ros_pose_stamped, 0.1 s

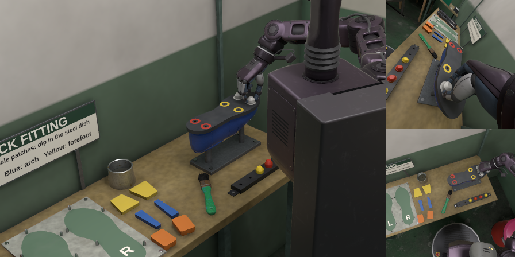R 541 -86 161, 0 -1 -100, -10 100 -1, 11, tips 12 22 104, 13 54 106, 5 36 62, -8 34 55, -18 33 50. Base. Camera -838 569 959, 82 -28 -50, -35 -93 -5
pose: {position: {x: 0.5408, y: -0.0864, z: 0.1610}, orientation: {x: 0.050, y: -0.999, z: 0.003, w: 0.001}}
gripper: {position: 0.0108}
thumb: {thumb_x: 0.0124, thumb_y: 0.0220, thumb_z: 0.1043}
index: {index_x: 0.0127, index_y: 0.0544, index_z: 0.1056}
middle: {middle_x: 0.0055, middle_y: 0.0365, middle_z: 0.0622}
ring: {ring_x: -0.0080, ring_y: 0.0337, ring_z: 0.0554}
little: {little_x: -0.0181, little_y: 0.0331, little_z: 0.0497}
base: {forward: 0.0000, left: 0.0000, turn_left: 0.000}

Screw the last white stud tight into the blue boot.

pose: {position: {x: 0.5407, y: -0.0878, z: 0.1614}, orientation: {x: -0.155, y: -0.988, z: 0.002, w: -0.002}}
gripper: {position: 0.0000}
thumb: {thumb_x: 0.0144, thumb_y: 0.0370, thumb_z: 0.1003}
index: {index_x: 0.0147, index_y: 0.0444, index_z: 0.1016}
middle: {middle_x: 0.0055, middle_y: 0.0365, middle_z: 0.0592}
ring: {ring_x: -0.0080, ring_y: 0.0337, ring_z: 0.0534}
little: {little_x: -0.0181, little_y: 0.0331, little_z: 0.0477}
